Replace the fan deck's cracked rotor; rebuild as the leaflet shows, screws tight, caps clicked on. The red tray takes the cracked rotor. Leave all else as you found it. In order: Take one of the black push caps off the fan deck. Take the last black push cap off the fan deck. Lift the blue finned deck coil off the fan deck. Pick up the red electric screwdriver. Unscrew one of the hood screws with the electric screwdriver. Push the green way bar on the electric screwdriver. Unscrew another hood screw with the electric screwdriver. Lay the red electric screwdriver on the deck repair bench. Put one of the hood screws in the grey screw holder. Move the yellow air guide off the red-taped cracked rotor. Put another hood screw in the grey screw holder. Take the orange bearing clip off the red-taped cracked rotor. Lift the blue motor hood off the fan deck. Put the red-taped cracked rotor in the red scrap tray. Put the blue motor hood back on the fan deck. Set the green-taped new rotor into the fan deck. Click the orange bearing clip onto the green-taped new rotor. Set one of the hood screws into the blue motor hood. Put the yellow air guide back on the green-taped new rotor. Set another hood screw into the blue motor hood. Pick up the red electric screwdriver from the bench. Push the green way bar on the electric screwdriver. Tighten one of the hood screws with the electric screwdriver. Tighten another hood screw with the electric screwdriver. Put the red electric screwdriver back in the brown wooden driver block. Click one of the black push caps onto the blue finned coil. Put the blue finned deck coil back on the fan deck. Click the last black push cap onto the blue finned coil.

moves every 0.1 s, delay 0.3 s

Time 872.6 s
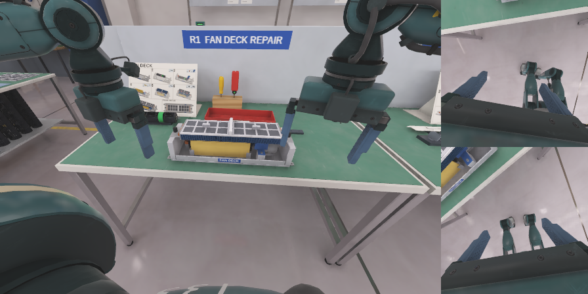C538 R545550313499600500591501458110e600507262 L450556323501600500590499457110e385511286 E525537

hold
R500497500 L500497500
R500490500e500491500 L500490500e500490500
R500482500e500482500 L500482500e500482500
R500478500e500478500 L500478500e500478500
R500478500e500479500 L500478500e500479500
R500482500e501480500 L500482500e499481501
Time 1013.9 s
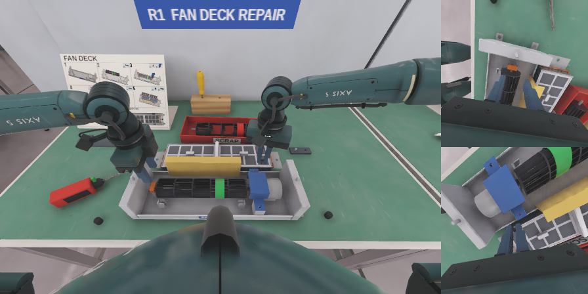C547 R528601327500600491405503530008e594524303 L455594315500600499501501600039e385533287 E500547

L539504524
L533503520
L526503516
L517502511
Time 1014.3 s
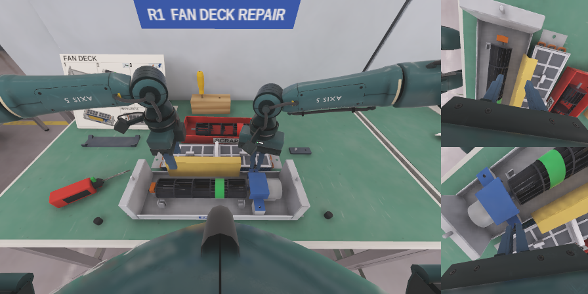C547 R526603326500600491405502531008e592525304 L471594326500600499501501600046e401533301 E500547

L510501507
L504501503
hold
L500500500
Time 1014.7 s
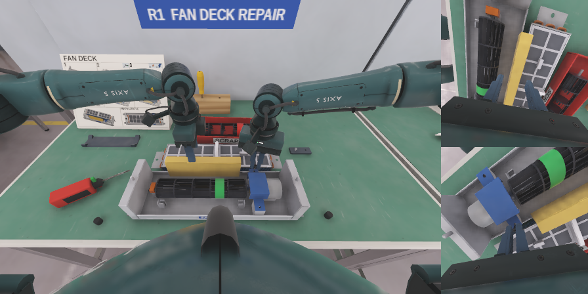C547 R526603326499600491405502530008e593525304 L480595331500600499501501600046e409533305 E500547

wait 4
R500504499
R500508499
R500509499
R500508500
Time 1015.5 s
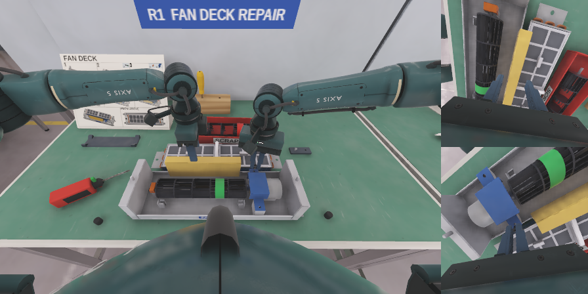C547 R526603326499600491405502531008e593525304 L480595331500600500501500600046e409534305 E500547

R500505500
hold
hold
R500502500 L500504500
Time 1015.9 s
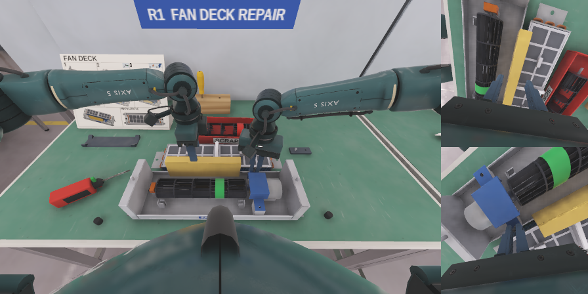C547 R526607326500600491405502531008e592527305 L480595331500600500501500600046e409534305 E500547

R500504500500500500512 L500508501499500500500e502501501
L501515501498500501500e504503502
L501520501
L500519500
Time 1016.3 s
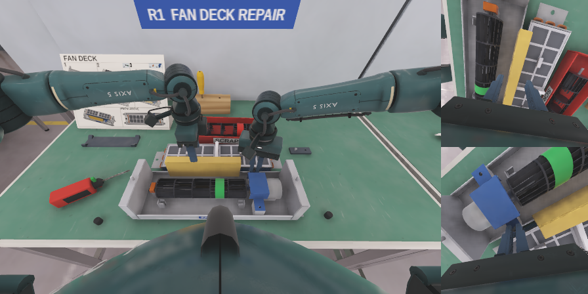C547 R526608325500600491405502530009e592527305 L480597331500600499501501600046e409534306 E500547

L499514500
L500508500
hold
hold
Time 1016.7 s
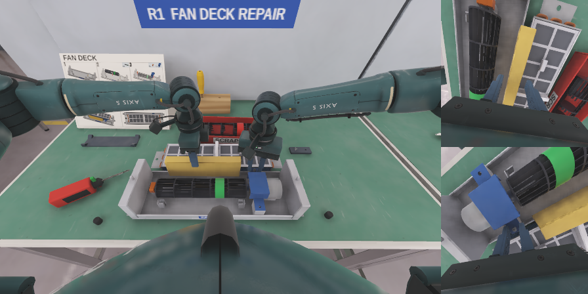C547 R526608326500600491405502531020e592527305 L480604331499600498501502600046e411537306 E500547

L500500500500500500460
L500500500500500500460
L500500500500500500460
L500500500500500500464
hold
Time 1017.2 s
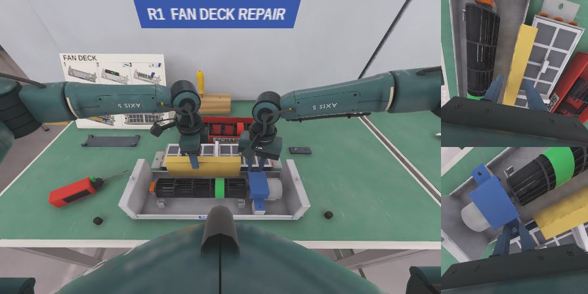C547 R526608326499600491405502531020e592527305 L480604331499600498501502600041e411537306 E500547

hold
hold
hold
hold
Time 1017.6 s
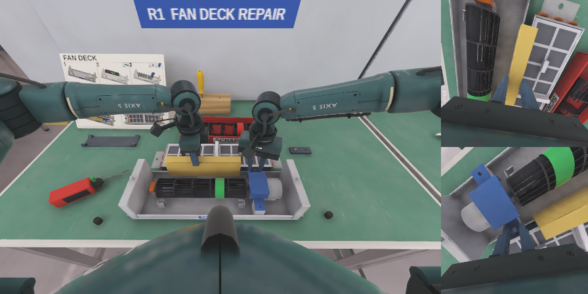C547 R526608326499600491405502531020e592527305 L480604331499600498501502600025e411537306 E500547

R500498500
R500495500
R500490501
R501486502
R506486506
R513489511
R525495518
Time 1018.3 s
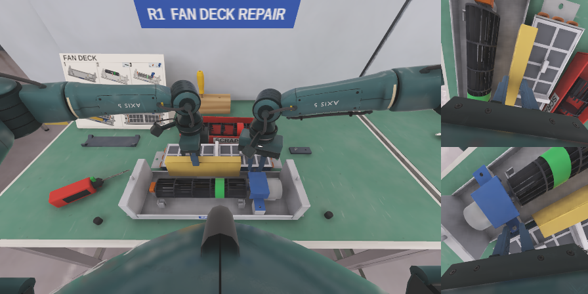C547 R526605326499600491405502530020e593525304 L480604331499600498501502600025e411537306 E500547

R534502524e514500492
R539507528500500499500
R541509529501500499503
R542512529
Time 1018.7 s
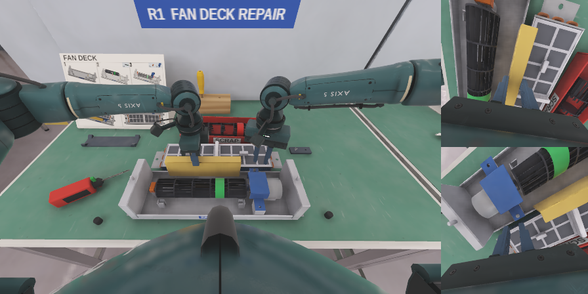C547 R536602333499600491405502531020e598525301 L480604331499600498501502600025e411537306 E500547

R543513529
R541513528
R539512527
R534511523500500499500
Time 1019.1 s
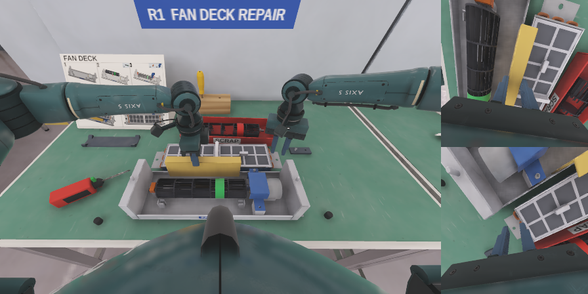C547 R552606345500600491405502531023e603529298 L480605331499600498501502600025e411537306 E500547

R528509519
R519507514
R510504508
R504501504
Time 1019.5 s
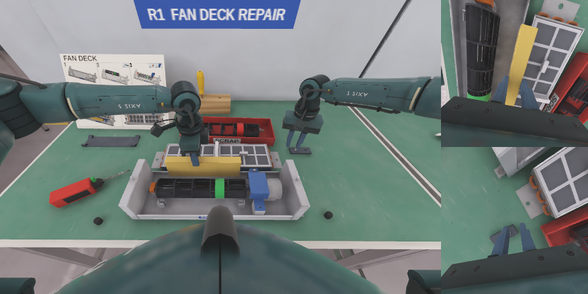C547 R569611357500600491405503531023e603533299 L480605331499600498501502600025e411537306 E500547

hold
hold
R500500500
hold
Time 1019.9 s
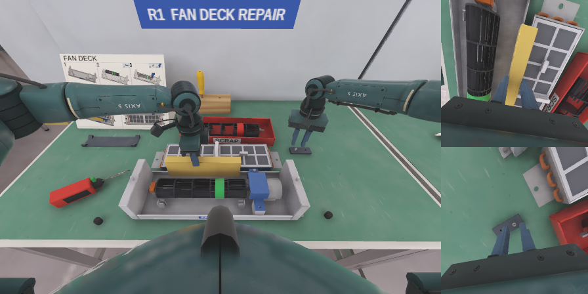C547 R572613359500600491405503531023e602534299 L480605331499600498501502600025e411537306 E500547

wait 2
R500502500 L500495500
R500505500 L500490500
R500509499 L500481500
R501512498 L500474499
R501514498 L500467496
R500513499500499501477 L501464492
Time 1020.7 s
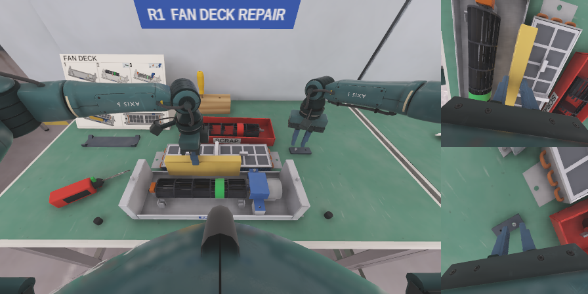C547 R572614359500600491405503531023e602535299 L480602331499600498501502600025e410535306 E500547

L500466481
R500502500500500500500 L500471468499500500500
L499481460
L499493457499500500500
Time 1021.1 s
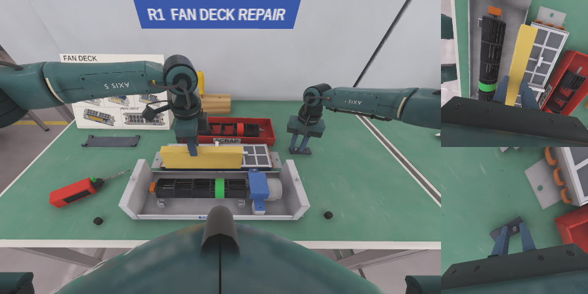C547 R572620359500600491405502530015e602538300 L480587329499600498501502600025e409528305 E500547

L499508462
L500520471
L500527483e499511501
L500527492499500500500e498509501
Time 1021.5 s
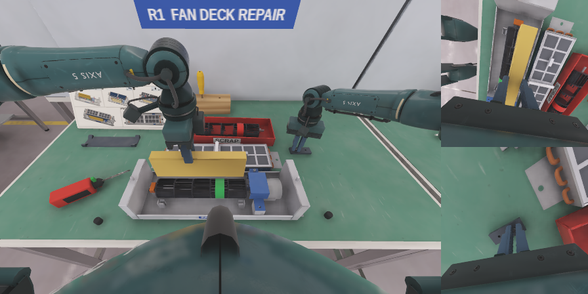C547 R572620359500600491405503530008e602538300 L480582310499600498501502600025e405526303 E500547

L500520497e500509501
L500511499e501508501
L500505500e499502500
hold
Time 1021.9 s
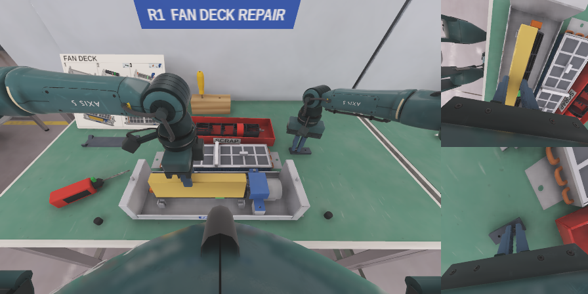C547 R572620359500600491405503530008e602538300 L480592305499600497501503600025e405531303 E500547

hold
hold
hold
hold
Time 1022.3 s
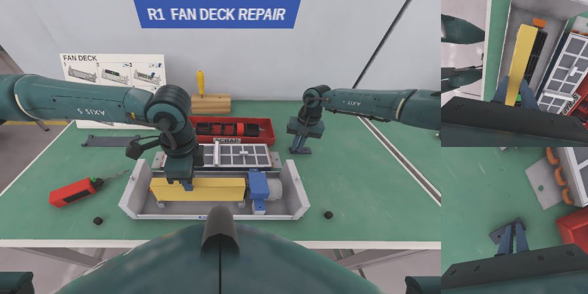C547 R572619359500600491405503530008e602538300 L480594305499600497501503600025e405531303 E500547

hold
R500497500 L500501500
R500492500 L501502500501500500500
R500488500 L501505500502500500500
R500485500 L501507499503500500500
R499479499e503487497 L500509499
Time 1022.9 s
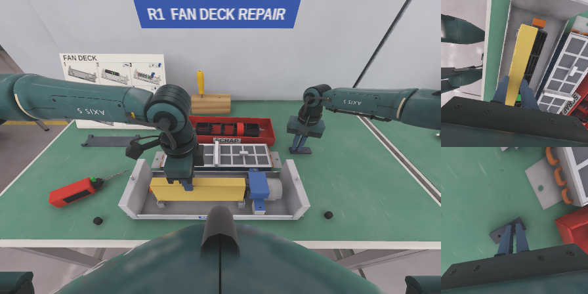C547 R572618359500600491405503530008e602537299 L480594305499600498501502600025e405531303 E500547

R497473497e504484496 L500510500
R491468489e507481493 L500511500
R485465480 L500511500
R479469471 L500511500
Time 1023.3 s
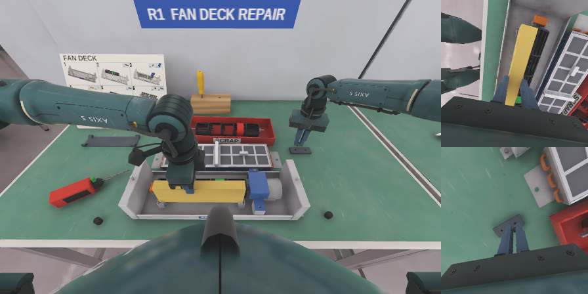C547 R572609358500600491405503530008e604532298 L480598305499600500501500600025e406533304 E500547

R473476465 L500510501
R470482461 L500509501
R470486459 L500507500
R469490459499500501500 L500504500
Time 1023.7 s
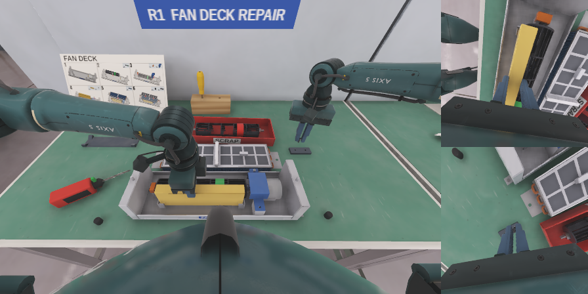C547 R563596346500600492405503530008e608525293 L480603305499600500501500600025e406536304 E500547

R468493458
R468496458e497491500
R468498458e494491503
R467500458e490493507
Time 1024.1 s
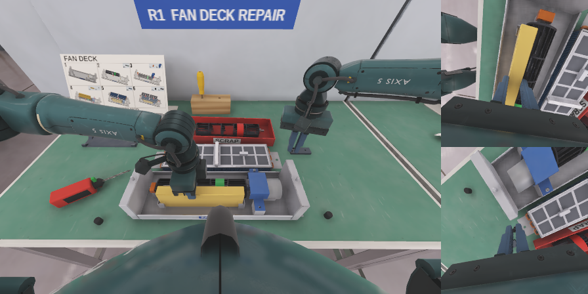C547 R548590326500600492405503530008e610521291 L480605305499600500501500600025e406537304 E500547

R468503458e487494510
R469509460
R472516464
R479522473
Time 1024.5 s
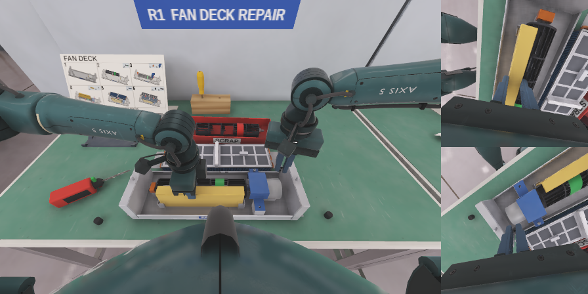C547 R536591309500600491405503530008e606517293 L480604305499600500501500600025e406537304 E500547

R487525483
R494521492
R498514497
R500507500
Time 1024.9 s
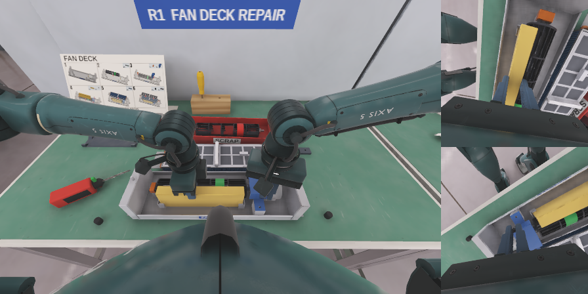C547 R527599297500600491405503530008e598520300 L480605305499600500501500600025e406537304 E500547

R500502501501500500500
R500500500
hold
hold
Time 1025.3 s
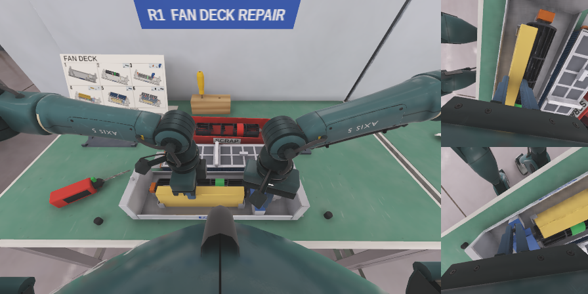C547 R526603296500600491405503530008e597522301 L480605305499600500501500600025e406537304 E500547

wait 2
R500506500
R500511500
R500511500
R500508500
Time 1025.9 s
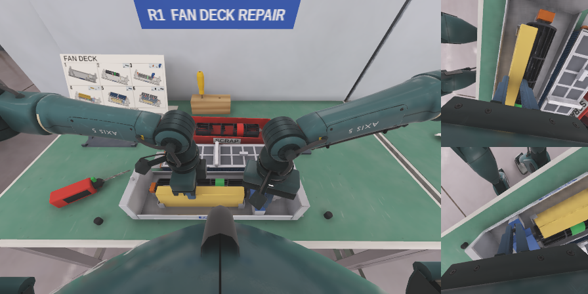C547 R526603296500600492405502530008e597523301 L480605305499600500501500600025e406537304 E500547

R500505500
hold
hold
hold
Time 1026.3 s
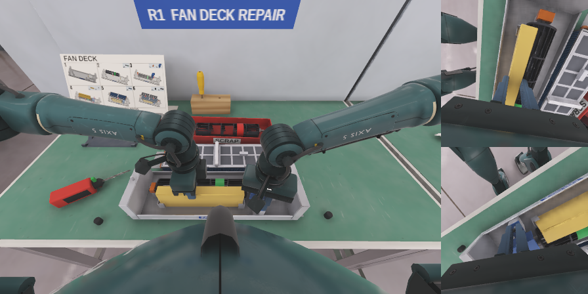C547 R526608296500600492405503530008e596525302 L480605305499600500501500600025e406537304 E500547

R500502501 L500501500
R500504501500500500512 L500500500500500500513
hold
hold
hold
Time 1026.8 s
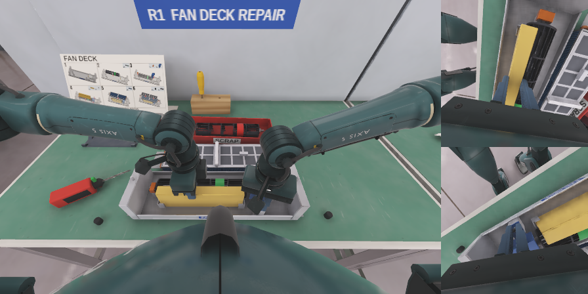C547 R526609296500600492405503530013e596526302 L480604305499600500501500600025e406536304 E500547

hold
hold
hold
hold
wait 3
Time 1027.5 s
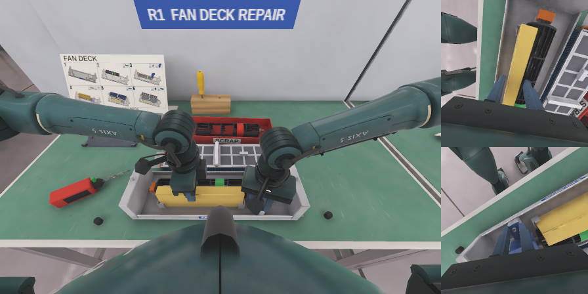C547 R526609296500600492405502530020e596526302 L480604305499600500501500600038e406536304 E500547

R500498500 L500498500
R500495500e500494499 L500495500
R500490501e501491498 L500490500
R502485501500499500500e505490495 L499485500500500499500
R508477503500493500500e512488490 L492481500501499497500
R516472504500485501500e520486483 L482479501502497494500
R524475504500477501500 L468483503503495489500
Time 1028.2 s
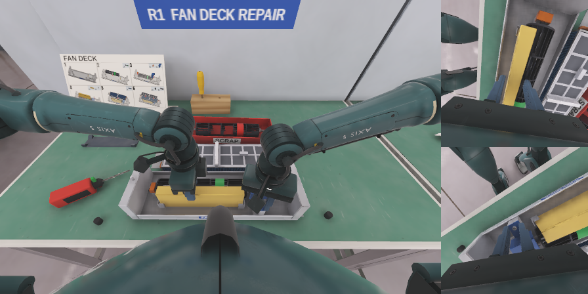C547 R526606296500600492405502530020e597522301 L480601305500600500501500600038e405534303 E500547

R529482504501472501500 L456491504504493485532
R532486504501470501500 L450496505504492483500
R533489504501470501500 L449499505504492483500
R533490504501470500500 L448500505505492484500
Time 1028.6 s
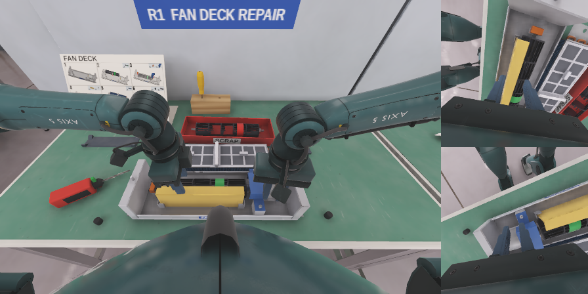C547 R535595298501600492400501504020e608518292 L470594306512599504495497600038e385534287 E500547

R533490504501470500500 L447502505505492484500
R532489504501470501500 L447503506505492483500
R532490503501469501500 L447503506505492483500
R533490503501469500500 L446504506505492484500
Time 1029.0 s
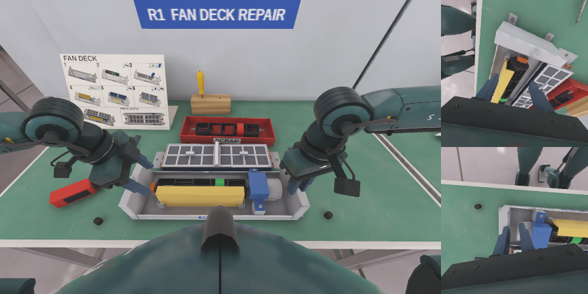C547 R549590300502600495408500460020e620521279 L448593307536592513482493598070e367538250 E500547

R532490504501469500500 L446505505505492484500e502500459
R532490504500470501500e513508470 L446507505505493484500e504503470
R531490504500471501500 L447508506505493484500e503505482
R527491503501474501500 L448510505504493484500
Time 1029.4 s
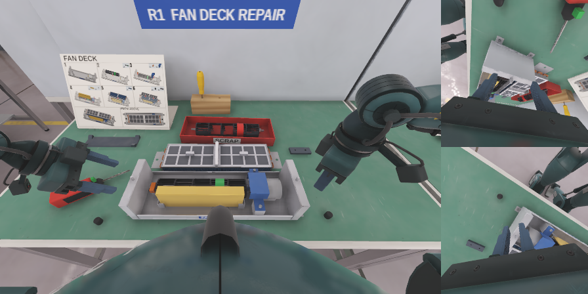C547 R565584302502600498441500420020e629526264 L422595310559577526467494594070e366537226 E500547

R522493503501479500500 L450513504504493485500
R515495502500486500500 L459515504504494487500
R508498501500491500500 L469517504503495491500
R504499501 L482516503501497495500
